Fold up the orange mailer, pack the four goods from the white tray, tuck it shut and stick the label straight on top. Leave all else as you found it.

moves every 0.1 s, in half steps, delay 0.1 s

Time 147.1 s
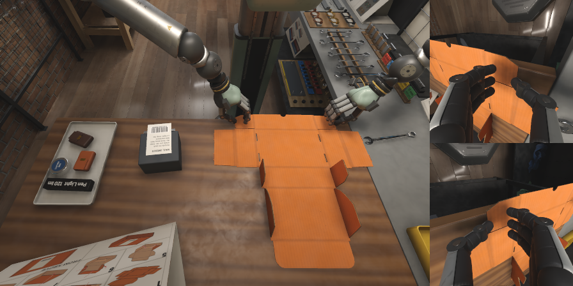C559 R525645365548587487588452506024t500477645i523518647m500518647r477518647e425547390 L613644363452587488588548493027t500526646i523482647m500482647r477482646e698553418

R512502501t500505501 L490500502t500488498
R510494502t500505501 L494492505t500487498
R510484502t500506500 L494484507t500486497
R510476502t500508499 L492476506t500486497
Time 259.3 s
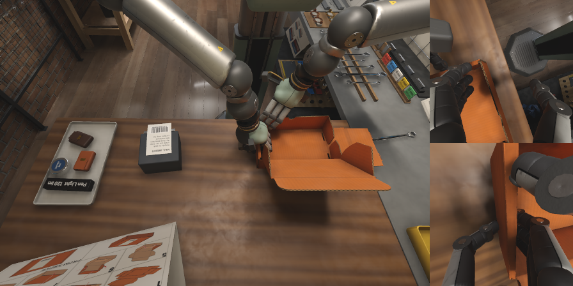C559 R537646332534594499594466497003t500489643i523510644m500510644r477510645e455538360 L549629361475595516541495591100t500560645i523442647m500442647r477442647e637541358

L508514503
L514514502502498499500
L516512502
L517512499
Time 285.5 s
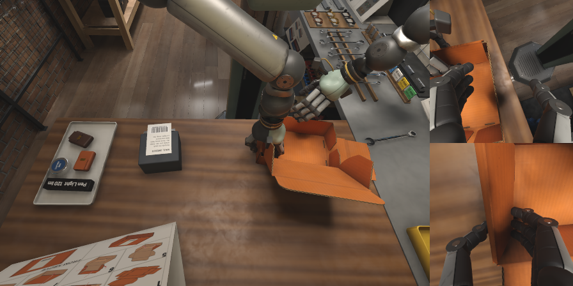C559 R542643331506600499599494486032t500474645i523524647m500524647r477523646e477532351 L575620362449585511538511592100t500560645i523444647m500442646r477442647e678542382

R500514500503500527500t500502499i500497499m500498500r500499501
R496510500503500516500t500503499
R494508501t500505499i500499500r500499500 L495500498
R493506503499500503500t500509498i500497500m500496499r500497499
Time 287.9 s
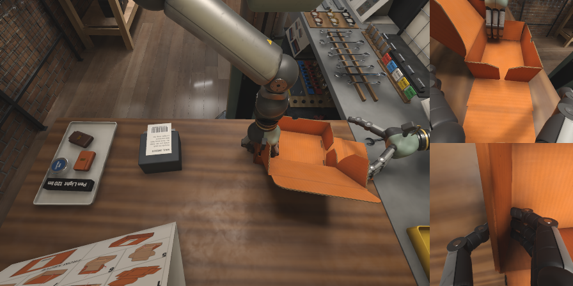C559 R539645331509600498599491486024t500480643i523523646m500522647r477521646e472534353 L610633327411545512514500599126t500602625i523398629m500399629r477398629e681557388

Rt500522491i500482494m500482493r500483494 L488516503
R501506502500500496500
hold
L499498503
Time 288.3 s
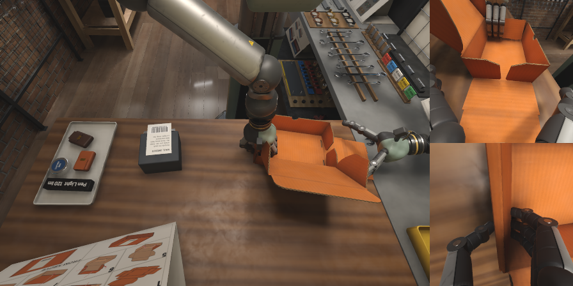C559 R538645331517599497598483487023t500481642i523523646m500522646r477521646e466535355 L608637327410542512514501599126t500602625i523398629m500399629r477398629e679561387

L495500502
L485504505501500502500
L471510509502502505500
L459514512502504505500
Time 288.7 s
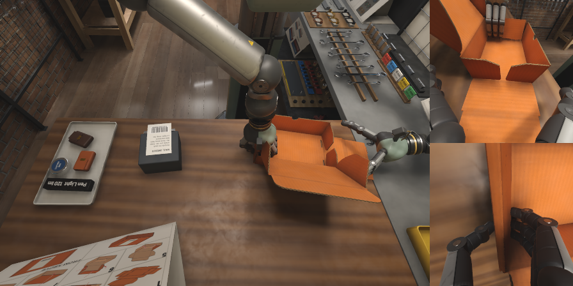C559 R538645331517599497598483486023t500481642i523522646m500522646r477521646e466535355 L607637328410542513514500599126t500602625i523398629m500399629r477397629e679561387

L454516510501504506500
Rt500521492i500481493m500481493r500482493 L458514510
L467508509501502502500
L476506506
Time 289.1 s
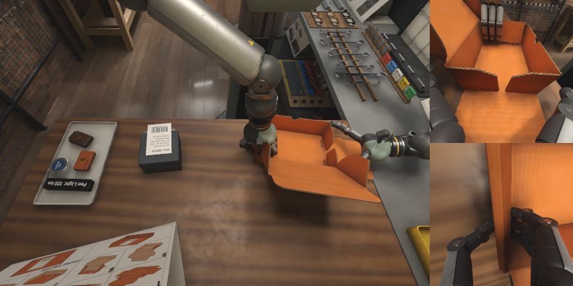C559 R538645331517599497598483486023t500481642i523522646m500522646r477521646e466535355 L598641330409538515517500599126t500602625i523398629m500399629r477398629e676566385

L482504504
L488500503
hold
hold
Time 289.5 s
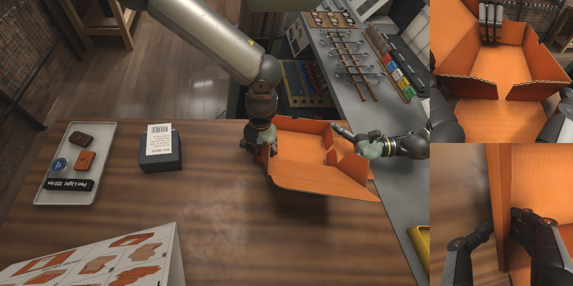C559 R538645331517599497598483486023t500481642i523522646m500521646r477521646e466535355 L594642330409537516517500599126t500602625i523397628m500399629r477398629e675567385

hold
Lt500496504m500504503r500504503
Rt500520493 Lt500493507m500508505r500508505
Lt500489509m500511507r500511507
Lt500488510m500512508r500511507
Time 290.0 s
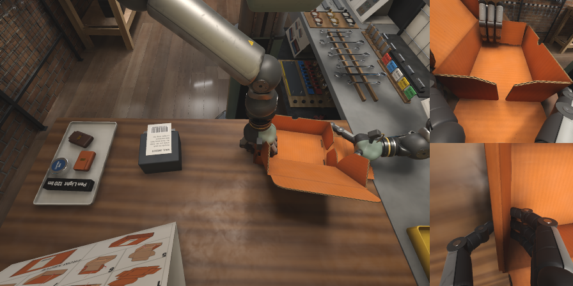C559 R539645331517599497598483486023t500481642i523522646m500521646r477521646e466535355 L594642330409537516517500599126t500599629i523397628m500404633r477403633e675568385

Lt500498501m500511507r500511506
Lt500499500m500497498r500509506
Lr500506504
Lt500497502m500505502r500499499
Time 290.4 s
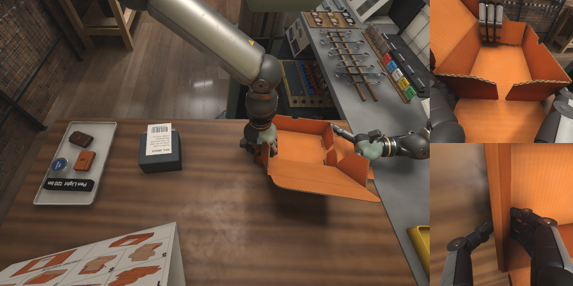C559 R539645331517599497598483486023t500480643i523522646m500521646r477520646e466535355 L595642330409537516517500599126t500596631i523397628m500409636r477414639e675567385

Lt500488508i500506504m500512506r500504501
Lt500477513i500511508m500517509r500511505
Lt500468515i500514510m500518509r500517507
L496500502i500510508
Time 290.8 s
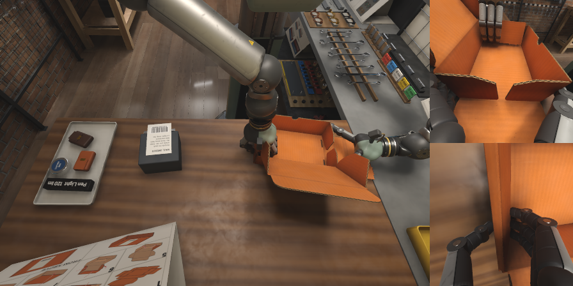C559 R539645331517599497598483486022t500480643i523521646m500521646r477520646e466535355 L595642330409537516517500599126t500594632i523401631m500411637r477415639e675567385

Lt500469514i500508506
L496500502
L498500501
L500500500
L502498499
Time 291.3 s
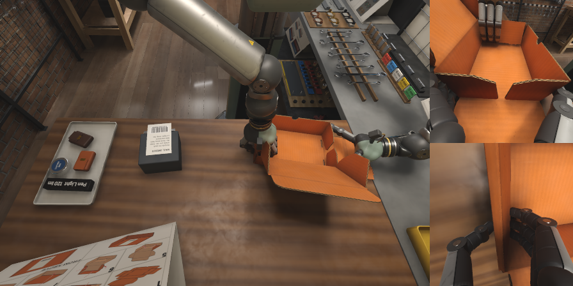C559 R539645331517599497598483486022t500481643i523521646m500521646r477520646e466535355 L595642330409537516517500598126t500593633i523401631m500411637r477415640e674567384

hold
L502498499i500507506m500518509r500517507
L503498501497498499500
Rt500519494r500483493
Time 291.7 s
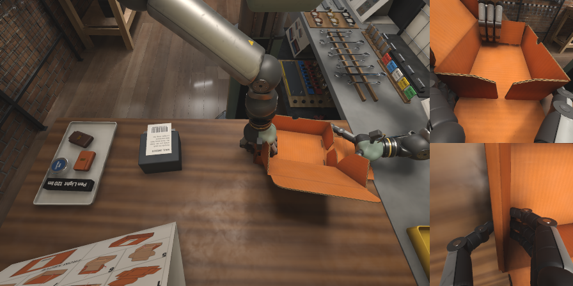C559 R539645331517599497598483486022t500481643i523521646m500521646r477520646e466535355 L595642330409537517518500598126t500593633i523400631m500411637r477415640e674567384

hold
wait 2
R508504503500504500500t500510497i500491497m500491497r500491497 L500500500
R514500502500508500500t500500499i500500501m500500501r500500501 L497500499
R517498503500504500500t500500499i500501500m500501500r500501500 L496498500
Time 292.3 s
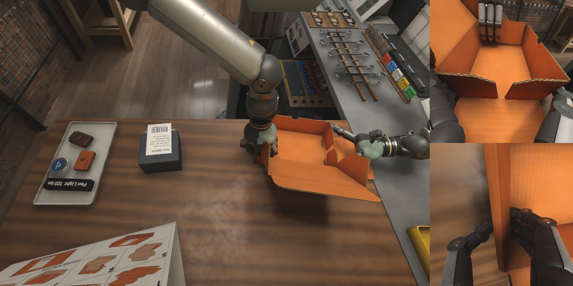C559 R539645331516599497597483485023t500480643i523521646m500520646r477520646e467535354 L595642330409537516517500598126t500593633i523400630m500411637r477415640e675567385

R516498506501502502500t500501499i500502500r500501500 Li500509505m500512505r500519507
R512496508501500502500i500502500m500502500r500501500 Lt500475510i500508505m500511505r500518507
R511496510501500502500t500504499i500503500m500502500r500502500 Li500506503r500519507
R510494513502500504500t500503499i500504500m500504500r500504500
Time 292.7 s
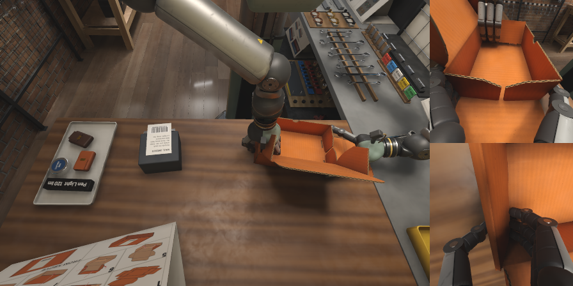C559 R541644331514599497597486483030t500473644i523522646m500521646r477521646e469535353 L596642330409538516518500598126t500587637i523410638m500418641r477419641e675567385

R508494512t500504499 L490498502500498500500
R509494509501500502500t500506499
R508496507502500504500t500507498 Lm500509504r500519507
R507496506t500508498
